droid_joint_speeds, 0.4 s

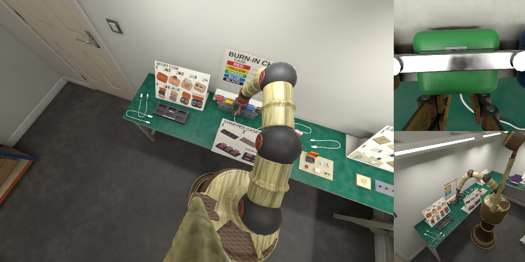R joints -11 56 21 78 0 24 11, 647 120 51, 0 0 -100, 1 -100 0, 26. Torso joints 428. Base. Camera 34 214 1093, 33 13 -93, 35 -94 0

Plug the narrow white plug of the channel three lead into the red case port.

[0.20, -0.35, 0.13, 0.35, 0.04, -0.27, 0.32, 0.80, 0.000, 0.000, 0.000, 0.000]
